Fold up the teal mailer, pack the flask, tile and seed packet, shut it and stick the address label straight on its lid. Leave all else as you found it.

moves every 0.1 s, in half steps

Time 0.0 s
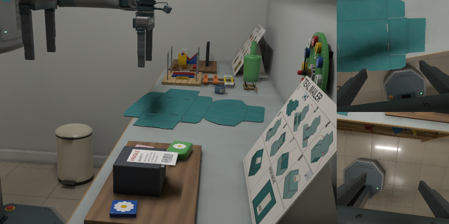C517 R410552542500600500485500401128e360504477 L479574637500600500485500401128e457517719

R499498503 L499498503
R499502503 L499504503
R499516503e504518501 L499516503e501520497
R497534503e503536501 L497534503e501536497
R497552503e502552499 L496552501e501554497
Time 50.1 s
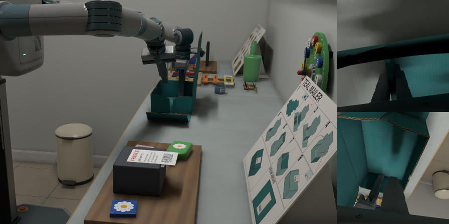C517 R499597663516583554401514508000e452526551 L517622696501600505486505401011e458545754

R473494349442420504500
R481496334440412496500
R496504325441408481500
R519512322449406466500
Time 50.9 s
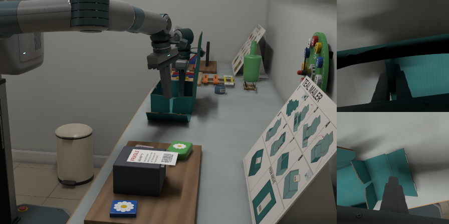C517 R503601608518598509452516414000e445520532 L517622696501600505486505401011e458545754

R549554385476432457500
R545574425485452471500
R540592462491474484500
R531570498
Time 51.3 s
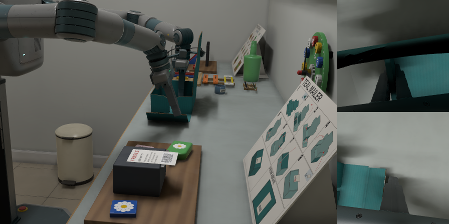C517 R511613593534594507485513402000e440526522 L517622696501600505486505401011e458545754

R522520535
R516478569
R512470597
R510478602506500500500
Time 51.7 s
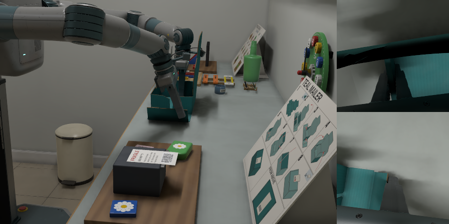C517 R515614602536593507486512402000e444527530 L517622696501600505486505401011e458545754

R510480579514500498500
R506474551524500496500
R503466535534500495500
R502462533538500494500e481518460
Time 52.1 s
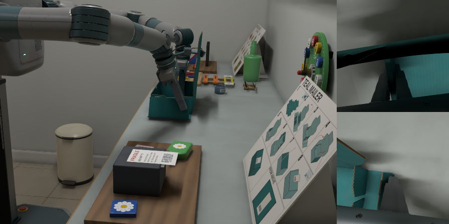C517 R517610613537592517487523404000e446529532 L517622696501600505486505401011e458545754

R503464537540500494500
R503468535532500494500
R500480521520500498500
R499490509510500499500
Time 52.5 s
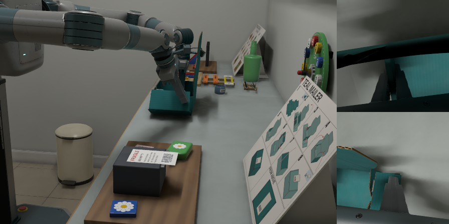C517 R517605618539586533487541410000e443531527 L517622696501600505486505401011e458545754

hold
hold
hold
R498498501500500500540
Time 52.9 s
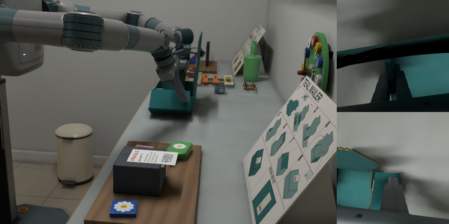C517 R517604619539585535487542410000e443532526 L517622696501600505486505401011e458545754

R498498501500500500540
R498498501500500500540
R498500501500500500525
hold
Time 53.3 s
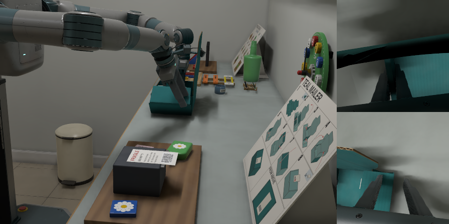C517 R517604619539585535487542410052e443532527 L517622696501600505486505401011e458545754

hold
R501498510504500499500
R507496534508500498500
R509494554510500497500
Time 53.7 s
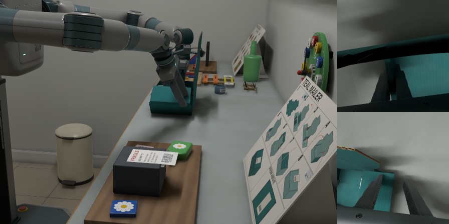C517 R518604621539584536488544411052e443533527 L517622696501600505486505401011e458545754

R510494564508500498500
R509498568506500500500
R509504568
R508506556504500499500
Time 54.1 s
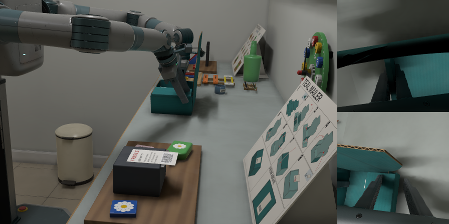C517 R520604632540583540488548413052e447534535 L517622696501600505486505401011e458545754

R503504535
hold
hold
hold
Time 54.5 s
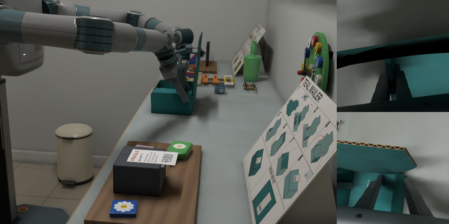C517 R520604637540582541488549414052e448536538 L517622696501600505486505401011e458545754

hold
R498500501500500500478
hold
hold
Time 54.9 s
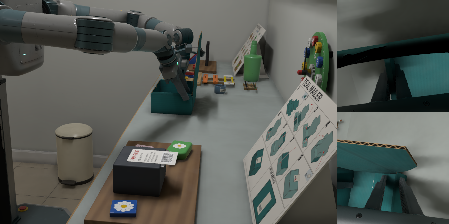C517 R520604637540582541488549414031e448536538 L517622696501600505486505401011e458545754

R497498499
R498504501489504493500
R498512507473510481500
R499524509454516468500
